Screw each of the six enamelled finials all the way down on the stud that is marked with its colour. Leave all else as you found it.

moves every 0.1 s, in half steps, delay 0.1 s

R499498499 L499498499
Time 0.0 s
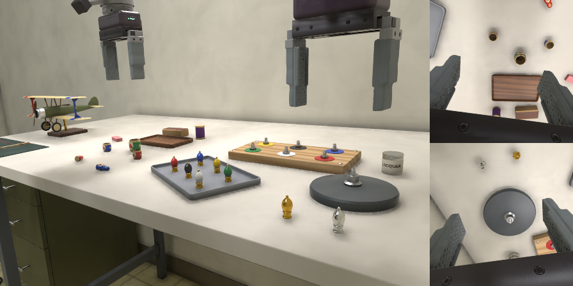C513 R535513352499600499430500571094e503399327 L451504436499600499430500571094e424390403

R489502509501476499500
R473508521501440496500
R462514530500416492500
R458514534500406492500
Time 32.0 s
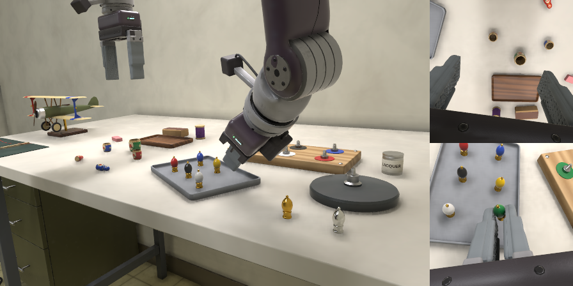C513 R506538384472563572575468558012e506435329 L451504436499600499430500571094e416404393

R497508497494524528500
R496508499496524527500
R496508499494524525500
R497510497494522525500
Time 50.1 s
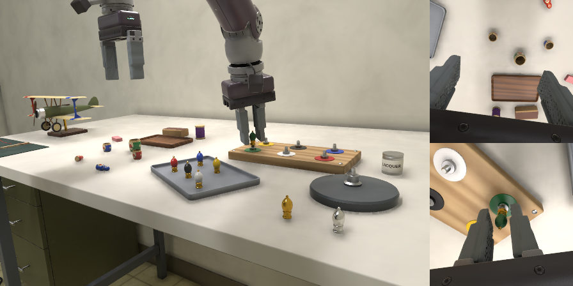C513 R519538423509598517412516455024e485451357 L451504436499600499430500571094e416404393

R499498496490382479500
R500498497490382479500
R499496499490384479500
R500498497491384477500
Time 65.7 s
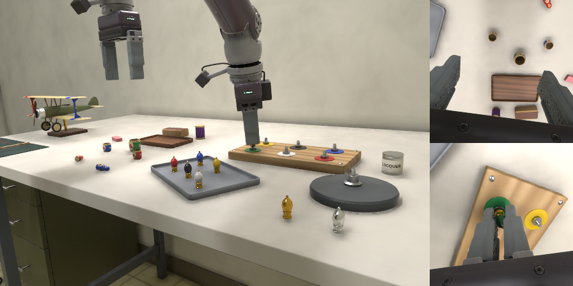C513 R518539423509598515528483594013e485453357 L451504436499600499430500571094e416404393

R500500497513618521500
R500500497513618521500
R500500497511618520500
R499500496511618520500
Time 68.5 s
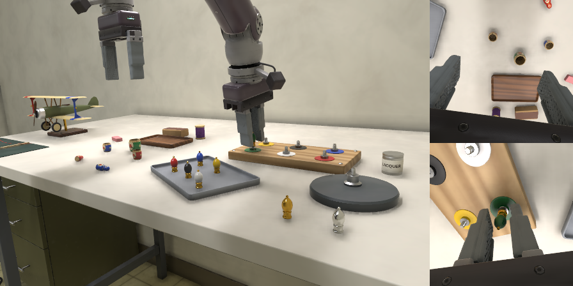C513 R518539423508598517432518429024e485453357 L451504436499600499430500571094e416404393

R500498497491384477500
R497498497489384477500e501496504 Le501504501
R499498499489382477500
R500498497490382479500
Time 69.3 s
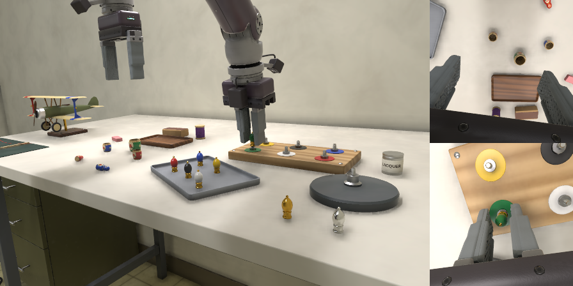C513 R519539423509598517579504439024e486451357 L451504436499600499430500571094e416404393

hold
R499498499500506500476
R499498499503518503500
R500498497506556511500
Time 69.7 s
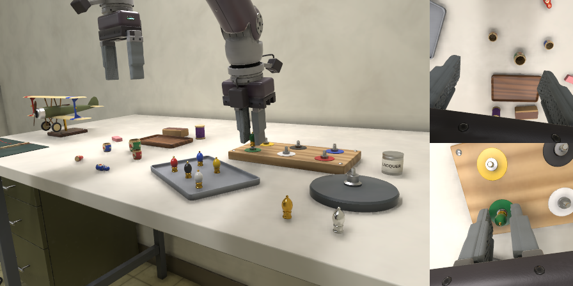C513 R518539423509598517577504436013e485451357 L451504436499600499430500571094e416404393

R500498497509596517500
R500498497510614521500
R500498497511618523500
R500498497511618523500
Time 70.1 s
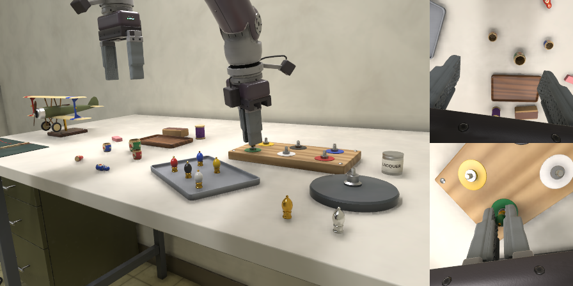C513 R518539423509598517528514405012e485452357 L451504436499600499430500571094e416404393

R500498497513618521500
R500498497513618521500
R500498497513618521500
R499498499513618521500
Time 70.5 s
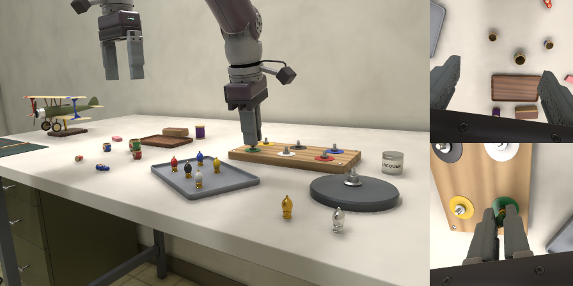C513 R519539423509598516443518420013e485452357 L451504436499600499430500571094e416404393

R499500499513618521500
R500500497513618521500
R500500497511618520500
R499500496510618521500
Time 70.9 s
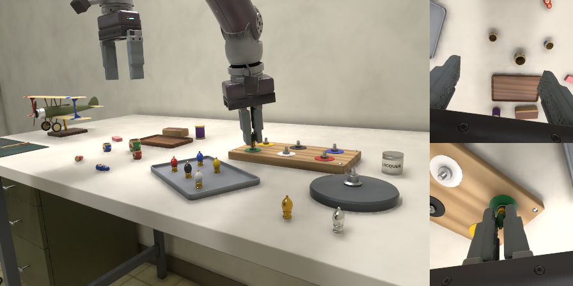C513 R519539423509598517401510496012e486452357 L451504436499600499430500571094e416404393

R499500496511618523500
R497498497513618524500
R500498497513618524500
R500498497511618523500
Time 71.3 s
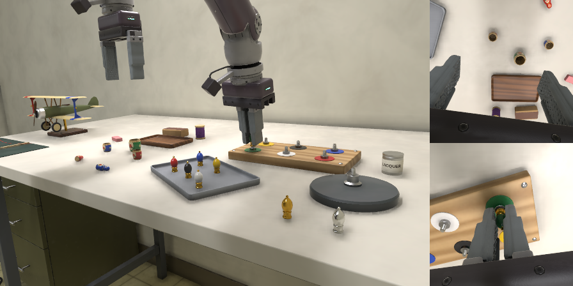C513 R518539423509598517434493575012e485452357 L451504436499600499430500571094e416404393

R500498497511618523500
R500498497513618524500
R500498497514618523500
R499498499514618520500
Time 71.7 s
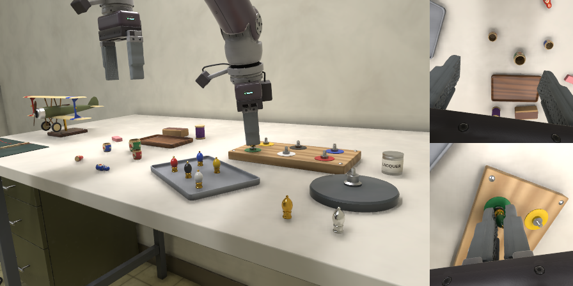C513 R519539423508598516528483594013e486453357 L451504436499600499430500571094e416404393

R499498499514618520500
R499498499513618521500
R500498497513618521500
R500498497511618520500
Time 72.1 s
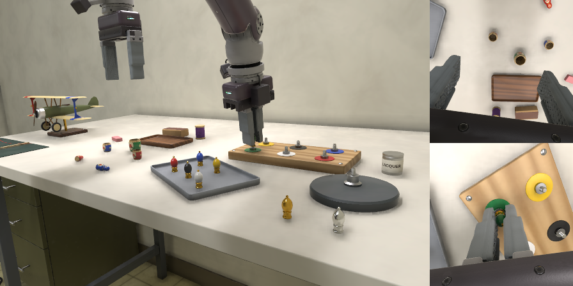C513 R519539423508598516588485546012e486453357 L451504436499600499430500571094e416404393

R500500497510608518500
R500500497506564511500
R497500497501508501512
R497498497497448492500
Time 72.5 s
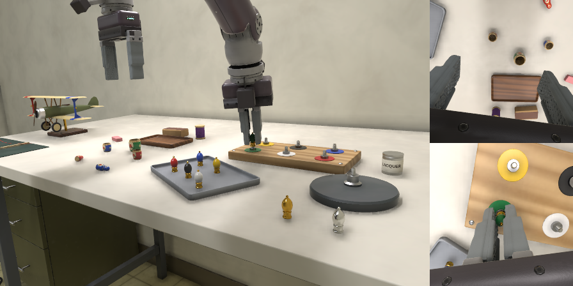C513 R519539423509598517597495476012e485452357 L451504436499600499430500571094e416404393

R500498497491404483500
R500498497490386479500
R500498497490382479500
R500496497490382479500
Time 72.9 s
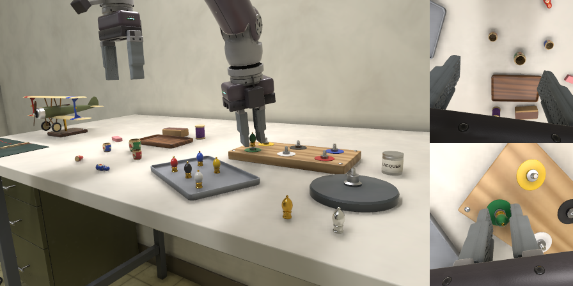C513 R518539423509598517589484544024e485452357 L451504436499600499430500571094e416404393

R500498497490382479500
R499498499490382479500
R499498496489382477500
R499498496489382477500
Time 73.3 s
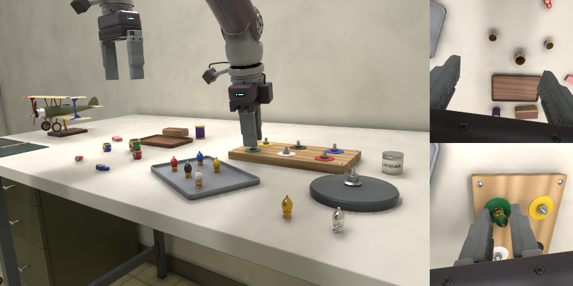C513 R518539423508598517530481593024e486452357 L451504436499600499430500571094e416404393

R499498499490382479500
R499498499490382479500
R500498497489384477500
R500498497489382477500
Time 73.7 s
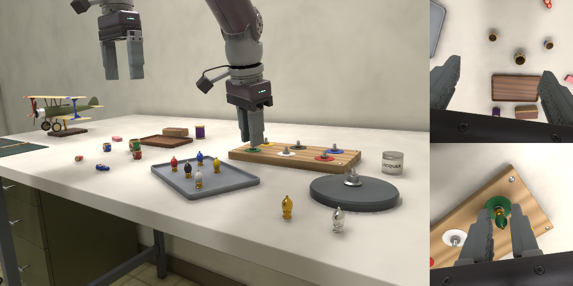C513 R518539423508598517435492576024e485452357 L451504436499600499430500571094e416404393

R500498497490382479500
R500498497490382479500
R499498496489382477500
R499498496489382477500
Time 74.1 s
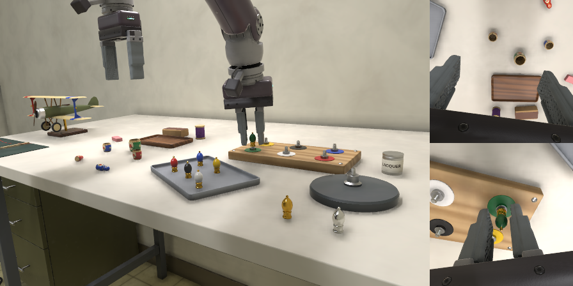C513 R519539423508598517401507509024e486453357 L451504436499600499430500571094e416404393

R500496497490382479500
R500496497490384479500
R499498499490384479500
R499498499490382479500
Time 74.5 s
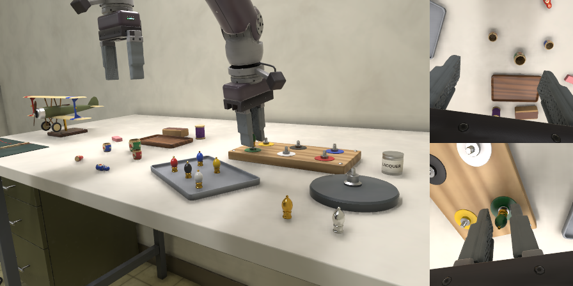C513 R519539423508598517432518429024e486452357 L451504436499600499430500571094e416404393

R500498497491382477500
R500498497491382477500
R500498497490382479500
R500498497489382477500
